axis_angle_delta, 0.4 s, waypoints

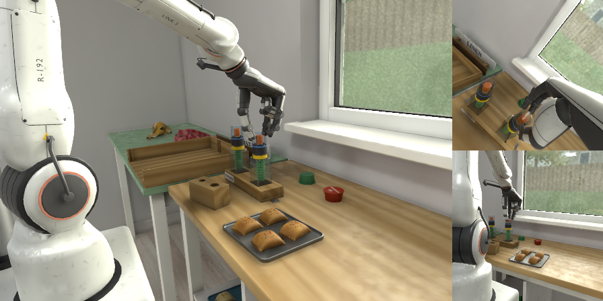R 586 222 1011, 2 2 -100, 99 17 3, 40, tips 20 35 176, 35 97 178, 8 96 177, -14 61 80, -31 59 72. Base. Camera 128 -556 1192, 39 88 -25, 90 -42 -7

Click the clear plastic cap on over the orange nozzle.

position: -1.2 -0.4 6.1; rotation: 0.36 -0.92 0.12 0.2; gripper: 5.7; thumb: 0.1 -1.1 0.1; index: -0.1 1.0 0.0; middle: 0.1 1.2 0.1; ring: 0.0 -0.2 1.0; little: 0.1 -0.2 0.7
base: 0.0 0.0 0.0
